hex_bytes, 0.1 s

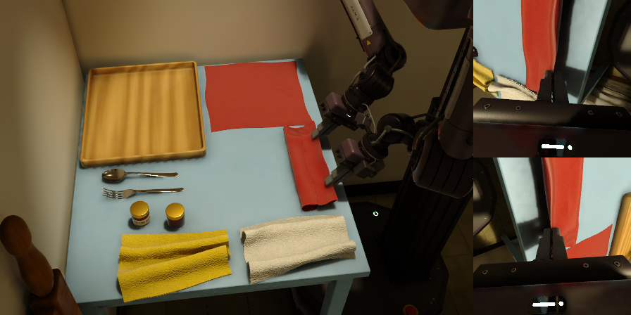R 212 1004 956, -58 81 -7, -80 -59 -9, 2. L 230 1005 802, -59 81 -7, 80 59 10, 2. Base. Camera 1039, 0 75 66, 100 0 0

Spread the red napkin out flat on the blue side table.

800800800800800800C607FE7FF7FC7FC806809C60800800800
